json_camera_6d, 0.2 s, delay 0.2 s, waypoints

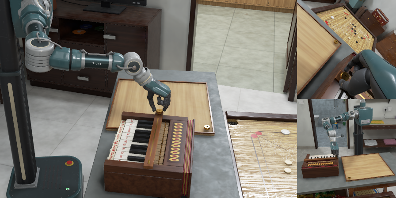R 41 35 1594, -2 88 48, 100 -2 8, 12, tips 16 29 124, 15 67 125, 6 45 70, -10 42 62, -21 41 56. Base. Camera 960, 2 -87 -49
{"arm": {"position": [0.041, 0.035, 1.594], "rotation": [-0.081, -0.482, 0.872, 0.997, -0.019, 0.081], "gripper": 0.012, "thumb": [0.016, 0.029, 0.124], "index": [0.015, 0.067, 0.125], "middle": [0.006, 0.045, 0.070], "ring": [-0.010, 0.042, 0.062], "little": [-0.021, 0.041, 0.056]}, "base": [0.000, 0.000, 0.000]}

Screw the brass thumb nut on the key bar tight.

{"arm": {"position": [0.041, 0.035, 1.594], "rotation": [-0.080, -0.488, 0.869, 0.997, -0.024, 0.079], "gripper": 0.004, "thumb": [0.000, 0.036, 0.124], "index": [0.030, 0.061, 0.125], "middle": [0.006, 0.045, 0.069], "ring": [-0.010, 0.042, 0.062], "little": [-0.022, 0.041, 0.056]}, "base": [0.000, 0.000, 0.000]}
